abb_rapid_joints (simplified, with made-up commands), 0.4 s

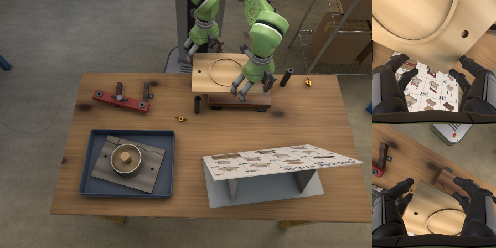R joints -36 14 59 37 122 145 30, 493 101 1036, -1 -1 -100, -62 79 0, 80, tips 19 -48 146, 18 48 147, -18 50 147, -18 -55 146. L joints 9 24 40 51 121 143 62, 623 293 1044, 8 6 -100, -62 79 0, 98, tips 17 57 146, 18 -57 146, -18 -43 147, -18 43 147. Torso joints 808. Base. Camera 1124 177 1790, -41 -10 -91, -19 98 -2
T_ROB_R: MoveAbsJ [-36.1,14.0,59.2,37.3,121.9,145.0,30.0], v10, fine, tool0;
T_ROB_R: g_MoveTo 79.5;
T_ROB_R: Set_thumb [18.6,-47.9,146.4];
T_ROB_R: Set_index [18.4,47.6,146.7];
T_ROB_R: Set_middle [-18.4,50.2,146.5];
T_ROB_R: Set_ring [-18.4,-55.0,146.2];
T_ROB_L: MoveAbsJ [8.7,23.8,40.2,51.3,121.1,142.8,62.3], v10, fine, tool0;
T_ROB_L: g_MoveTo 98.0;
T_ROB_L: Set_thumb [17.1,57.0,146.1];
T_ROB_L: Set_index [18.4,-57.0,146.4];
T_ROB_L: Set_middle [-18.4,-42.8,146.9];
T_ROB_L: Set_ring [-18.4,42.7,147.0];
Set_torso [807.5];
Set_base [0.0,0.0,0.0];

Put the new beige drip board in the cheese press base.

T_ROB_R: MoveAbsJ [-40.0,15.7,57.3,38.1,121.7,145.2,34.7], v80, fine, tool0;
T_ROB_R: g_MoveTo 79.9;
T_ROB_R: Set_thumb [18.6,-48.4,146.6];
T_ROB_R: Set_index [18.4,48.0,146.7];
T_ROB_R: Set_middle [-18.4,8.7,139.2];
T_ROB_R: Set_ring [-18.4,-7.9,139.1];
T_ROB_L: MoveAbsJ [11.7,18.1,45.0,52.8,120.0,146.1,55.9], v80, fine, tool0;
T_ROB_L: g_MoveTo 82.3;
T_ROB_L: Set_thumb [18.8,37.4,145.6];
T_ROB_L: Set_index [18.4,-34.8,146.0];
T_ROB_L: Set_middle [-18.4,-32.4,145.4];
T_ROB_L: Set_ring [-18.4,32.2,145.6];
